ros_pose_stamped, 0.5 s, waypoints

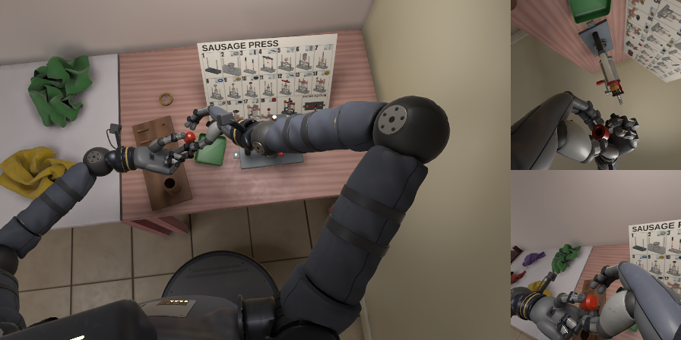R 497 -56 1060, -16 80 -58, 98 6 -18, 44, tips 15 17 124, 24 76 125, 6 76 125, -10 40 66, -21 39 60. L 491 -38 1048, 19 -83 53, 23 56 80, 18, tips 15 -29 124, 24 -62 125, 6 -61 125, -10 -43 56, -22 -42 51. Base. Camera 169 -174 1869, 27 -3 -96, -11 -99 0
right_pose: {position: {x: 0.4970, y: -0.0560, z: 1.0604}, orientation: {x: -0.638, y: -0.617, z: -0.250, w: 0.386}}
right_gripper: {position: 0.0437}
right_thumb: {thumb_x: 0.0146, thumb_y: 0.0173, thumb_z: 0.1245}
right_index: {index_x: 0.0241, index_y: 0.0761, index_z: 0.1250}
right_middle: {middle_x: 0.0061, middle_y: 0.0759, middle_z: 0.1249}
right_ring: {ring_x: -0.0097, ring_y: 0.0400, ring_z: 0.0659}
right_little: {little_x: -0.0215, little_y: 0.0388, little_z: 0.0596}
left_pose: {position: {x: 0.4914, y: -0.0378, z: 1.0478}, orientation: {x: 0.466, y: 0.138, z: -0.056, w: 0.872}}
left_gripper: {position: 0.0177}
left_thumb: {thumb_x: 0.0147, thumb_y: -0.0286, thumb_z: 0.1245}
left_index: {index_x: 0.0237, index_y: -0.0619, index_z: 0.1250}
left_middle: {middle_x: 0.0062, middle_y: -0.0607, middle_z: 0.1251}
left_ring: {ring_x: -0.0100, ring_y: -0.0429, ring_z: 0.0559}
left_little: {little_x: -0.0218, little_y: -0.0419, little_z: 0.0511}
base: {forward: 0.0000, left: 0.0000, turn_left: 0.000}

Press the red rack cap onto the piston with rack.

right_pose: {position: {x: 0.4967, y: -0.0541, z: 1.0582}, orientation: {x: -0.638, y: -0.617, z: -0.251, w: 0.386}}
right_gripper: {position: 0.0420}
right_thumb: {thumb_x: 0.0147, thumb_y: 0.0198, thumb_z: 0.1245}
right_index: {index_x: 0.0240, index_y: 0.0741, index_z: 0.1250}
right_middle: {middle_x: 0.0061, middle_y: 0.0739, middle_z: 0.1249}
right_ring: {ring_x: -0.0097, ring_y: 0.0399, ring_z: 0.0659}
right_little: {little_x: -0.0213, little_y: 0.0388, little_z: 0.0596}
left_pose: {position: {x: 0.4914, y: -0.0378, z: 1.0474}, orientation: {x: 0.466, y: 0.138, z: -0.056, w: 0.872}}
left_gripper: {position: 0.0021}
left_thumb: {thumb_x: 0.0157, thumb_y: -0.0418, thumb_z: 0.1205}
left_index: {index_x: 0.0230, index_y: -0.0550, index_z: 0.1231}
left_middle: {middle_x: 0.0059, middle_y: -0.0537, middle_z: 0.1223}
left_ring: {ring_x: -0.0099, ring_y: -0.0425, ring_z: 0.0558}
left_little: {little_x: -0.0212, little_y: -0.0411, little_z: 0.0516}
